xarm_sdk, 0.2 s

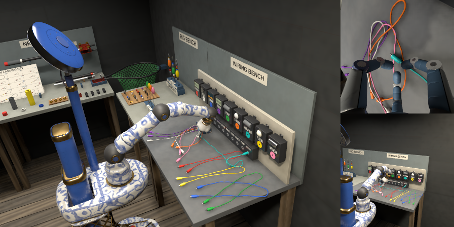R 644 138 858, -4 53 -85, 8 -85 -53, 20, tips 0 -18 133, 16 9 133, -15 9 133. Base. Camera -45 -1334 1930, 28 83 -49, 92 -37 -10
arm.set_servo_cartesian([644.4, 138.1, 857.6, -148.1, -0.5, 5.0])
arm.set_gripper_position(118)
arm.move_thumb(0.0, -17.7, 132.9)
arm.move_index(15.9, 9.0, 132.9)
arm.move_middle(-15.3, 8.7, 132.6)
base.move(0.0, 0.0, 0.0)

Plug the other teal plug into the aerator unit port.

arm.set_servo_cartesian([645.2, 133.5, 858.1, -149.8, -3.0, 9.0])
arm.set_gripper_position(62)
arm.move_thumb(0.0, -12.7, 129.9)
arm.move_index(8.9, 5.0, 128.9)
arm.move_middle(-8.3, 4.7, 128.6)
